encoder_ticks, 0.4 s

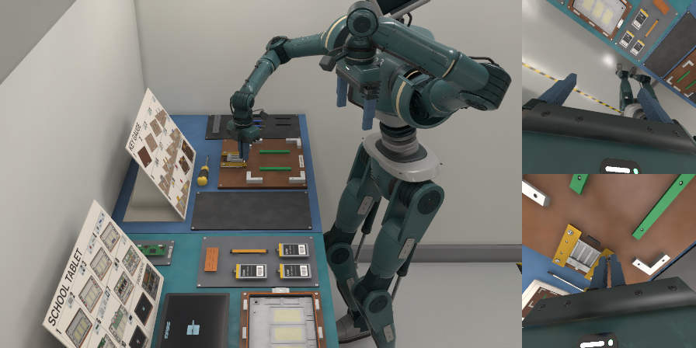R joints 51 60 -76 107 66 -77 -161, 397 -289 54, 0 0 -100, -46 89 0, 8. L joints 160 61 -126 93 -58 115 -151, 360 379 521, 0 0 -100, 0 -100 0, 110. Torso joints 472. Base. Camera 960 1428 1109, -29 -80 -53, -94 34 0
2629,2732,1188,3264,2798,1173,221,8,3865,2744,610,3109,1387,3360,330,110,472,0,0,2048

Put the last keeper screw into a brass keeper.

2762,2738,1018,3260,2839,1239,247,0,3864,2746,609,3112,1386,3359,331,110,473,0,0,2048
